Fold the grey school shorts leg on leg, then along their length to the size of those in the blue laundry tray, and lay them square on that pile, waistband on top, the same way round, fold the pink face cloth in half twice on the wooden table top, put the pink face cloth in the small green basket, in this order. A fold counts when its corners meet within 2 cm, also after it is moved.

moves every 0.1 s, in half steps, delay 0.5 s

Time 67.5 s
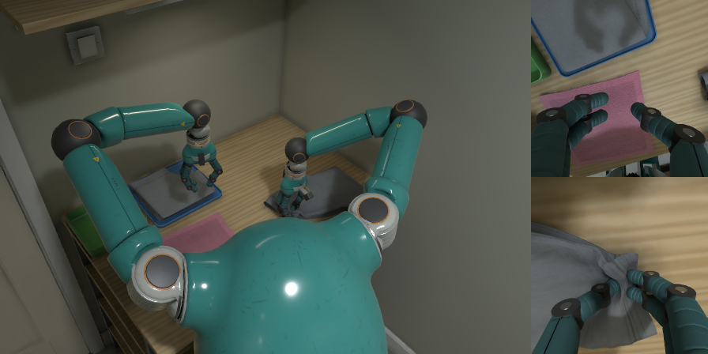C542 R530752489499600499419499442005t500493646i512515647m488515647e599662485 L465717478500600500596500527026t500522645i512479646m488479646e411644429

Ri500480491
hold
hold
R500500500
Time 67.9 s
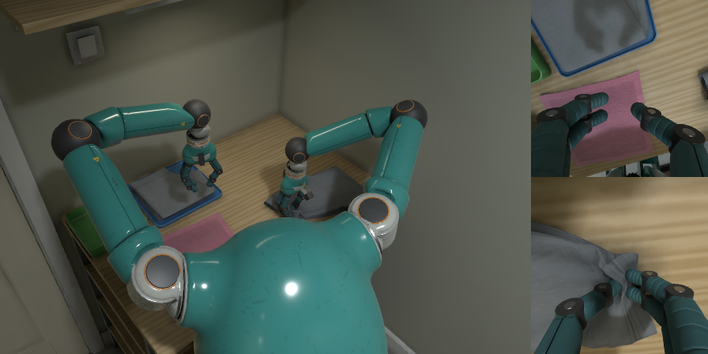C542 R531752489499600499419499442000t500496645i512513647m488513646e599662485 L465717478500600500596500527026t500522645i512479646m488479646e411645429

hold
R500500500
R499498498
R498494497
R494492495502498499500
R491492494
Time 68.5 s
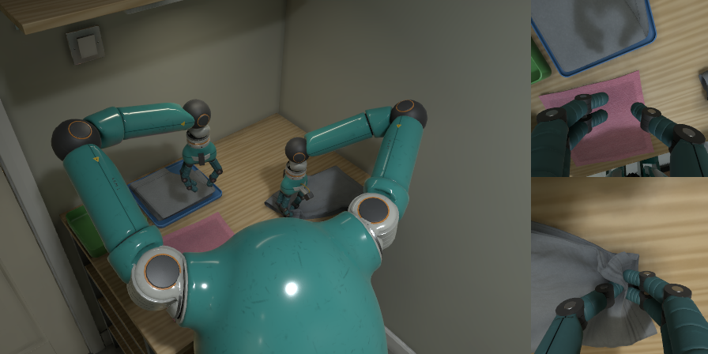C542 R531751489500600499419499442000t500497645i512512646m488512646e599662485 L465717478500600500596500527026t500522645i512479646m488479646e411645429

R490494492
R489494491
R485494489
R481496486
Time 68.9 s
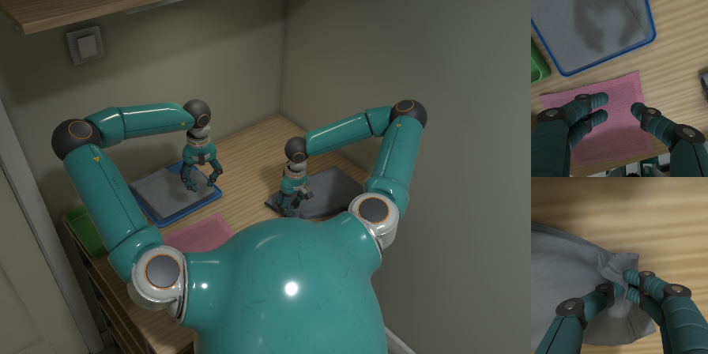C542 R530751488500600499419500442000t500497645i512511646m488512646e598661485 L465717478500600500596500527026t500522645i512479646m488479646e411644429

R480496485500498500500
R479496483
R476498483
R473498482
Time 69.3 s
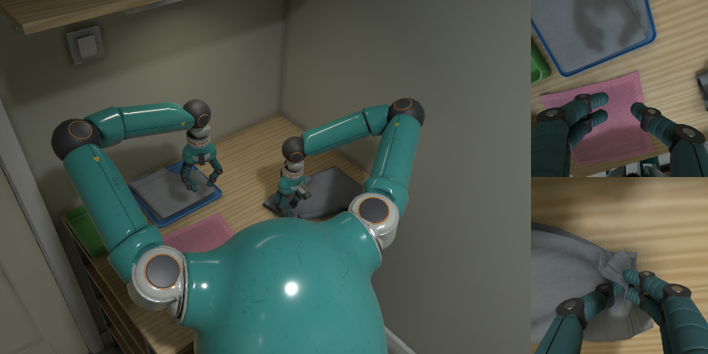C542 R528749486500600500419500441000t500497645i512511646m488512646e596660486 L465717478500600500596500527026t500522645i512479646m488479646e411644429

R472498481500498500500
R472500478
R472500478e466494507
R471500479e466494507
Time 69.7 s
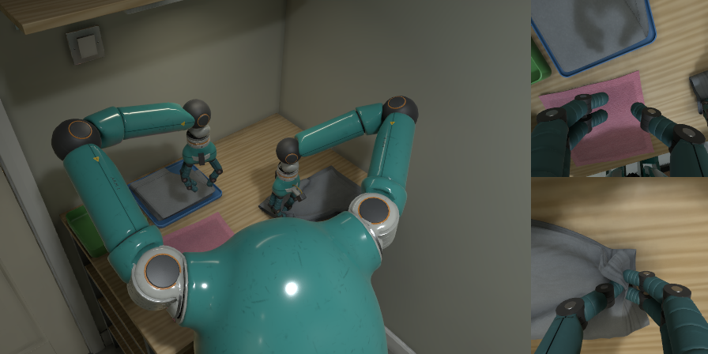C542 R523748483501600500420501440000t500497645i512511646m488512646e591660488 L465717478500600500596500527026t500522645i512479646m488479646e411644429

R472500481e467496506
R475502481
R476500483500498500500
R477498484
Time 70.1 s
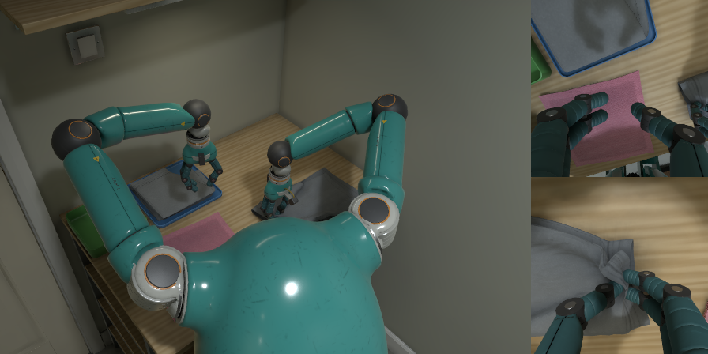C542 R518748479501600500420501440000t500497645i512511646m488512646e586660489 L465717478500600500596500527026t500522645i512479646m488479646e411644429

R480500485
R484502487
R489500491
R494500495
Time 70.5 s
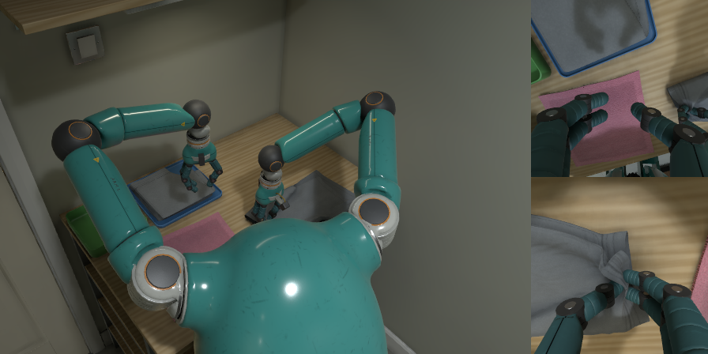C542 R511748474501600500420501439000t500497645i512511646m488512646e576659491 L465717478500600500596500527026t500522645i512479646m488479646e411645429

hold
hold
hold
R503500498501498502500
